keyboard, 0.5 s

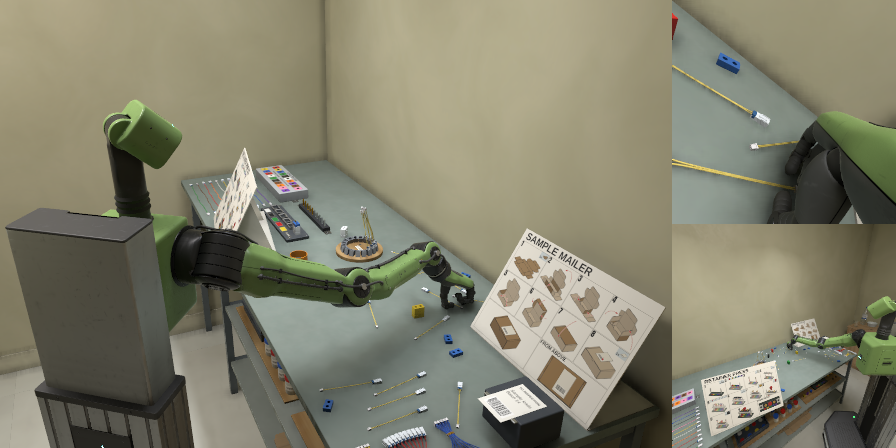R 336 917 1467, 8 100 -6, 94 -5 33, 10, tips 17 29 106, 17 65 108, 7 43 74, -10 40 66. Base. Camera 913, 0 41 91, 100 1 0

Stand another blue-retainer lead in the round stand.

> d1 r3 w1 x10 thumb 0 3 0 index 1 -7 0
